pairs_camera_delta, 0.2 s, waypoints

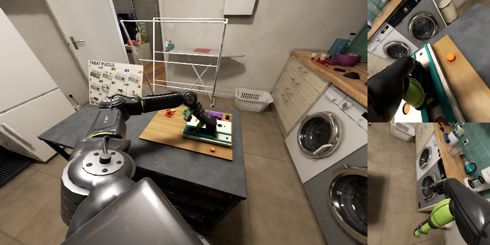R 474 148 77, 0 74 67, 71 -47 53, 96, tips 15 -12 123, 21 106 124, 4 106 125, -13 107 122, -28 104 102. L 119 63 638, 0 74 67, -98 -15 17, 0, tips 18 -34 106, 18 -56 109, 7 -43 65, -9 -41 58, -21 -41 53. Base. Head 45 42. Camera 507, 0 -74 -67

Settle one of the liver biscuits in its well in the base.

R: position x=+0 y=+0 z=+0 | L: position x=+1 y=-3 z=-4 grip=-1 thumb thumb_x=+1 thumb_y=-2 thumb_z=-2 index index_x=+1 index_y=+9 index_z=-5 middle middle_x=+0 middle_y=-1 middle_z=-2 ring ring_x=-1 ring_y=-1 ring_z=-1 little little_x=+0 little_y=-1 little_z=-2 | base forward=+0 left=+0 turn_left=+0.0 | head pan=-0.1 tilt=+0.0
